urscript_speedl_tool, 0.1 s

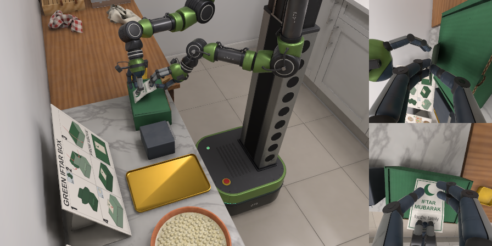R -202 882 1063, -14 99 -1, -48 -6 87, 23, tips 0 -21 146, 12 20 146, -12 20 146. L -128 871 1080, -91 34 -22, 33 94 8, 0, tips 0 6 144, 12 -5 146, -12 -6 146. Base. Camera 1837, 0 72 70, 100 0 0

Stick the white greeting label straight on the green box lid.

speedl(in_tool([-0.020, -0.007, 0.053, 0.00, 0.00, 0.00]), a=5) # right
rq_move(207) # right
set_thumb([0.000, 0.000, 0.000]) # right
set_index([0.000, 0.000, 0.000]) # right
set_middle([0.000, 0.000, 0.000]) # right
speedl(in_tool([0.000, 0.049, -0.007, 0.00, 0.00, 0.00]), a=5) # left
rq_move(255) # left
set_thumb([0.000, 0.000, 0.000]) # left
set_index([0.000, 0.000, 0.000]) # left
set_middle([0.000, 0.000, 0.000]) # left
set_base([0.000, 0.000, 0.00])
